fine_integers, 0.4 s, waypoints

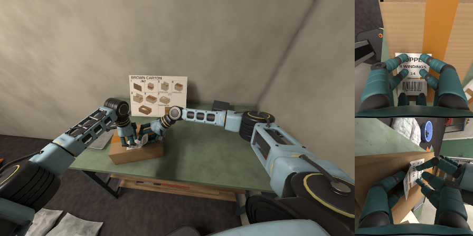R 549 -31 136, 17 77 -61, 13 60 79, 30, tips 19 -23 131, 19 23 131, -19 23 131, -19 -25 131. L 567 36 120, 0 0 -100, 98 -22 0, 23, tips 19 19 131, 19 -19 131, -19 -20 131, -19 20 131. Base. Head -23 43. Camera 129 -34 633, 67 -29 -68, -40 -92 0
54915,-3062,13598,2967,27231,13299,3018,1884,-2346,13107,1857,2291,13102,-1857,2327,13073,-1857,-2511,13116,56667,3612,11980,-24503,-19623,-25,2261,1874,1945,13116,1857,-1936,13106,-1857,-1951,13094,-1857,1985,13069,0,0,0,-4086,7494

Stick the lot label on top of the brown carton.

54985,-3050,13536,2975,27239,13318,2940,1784,-2246,13107,1857,2303,13096,-1857,2339,13066,-1857,-2461,13169,56671,3519,11465,-24502,-19640,9,2319,1856,1948,13141,1857,-1964,13172,-1857,-1970,13155,-1857,2008,13136,-8,2,0,-4089,7494
